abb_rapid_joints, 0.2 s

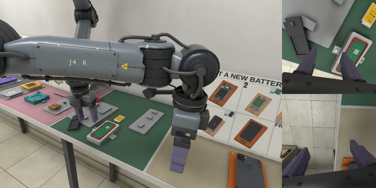R joints 6 -1 -13 86 16 -93 9, 460 -180 180, -1 0 -100, 22 98 0, 94. L joints 3 33 -84 98 3 -70 -18, 139 106 57, 13 8 -99, 98 -19 11, 55. Torso joints 746. Base. Camera 366 -497 470, -1 90 -43, 100 4 6
T_ROB_R: MoveAbsJ [6.0,-0.5,-12.5,86.3,16.0,-92.7,9.3], vmax, fine, tool0;
T_ROB_R: g_MoveTo 94.0;
T_ROB_L: MoveAbsJ [3.4,32.8,-84.0,98.2,2.8,-69.6,-18.4], vmax, fine, tool0;
T_ROB_L: g_MoveTo 55.3;
Set_torso [746.4];
Set_base [0.0,0.0,0.0];

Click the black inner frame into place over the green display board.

T_ROB_L: MoveAbsJ [8.1,33.9,-102.0,99.0,23.6,-69.4,-13.1], vmax, fine, tool0;
Set_base [0.0,0.1,0.0];
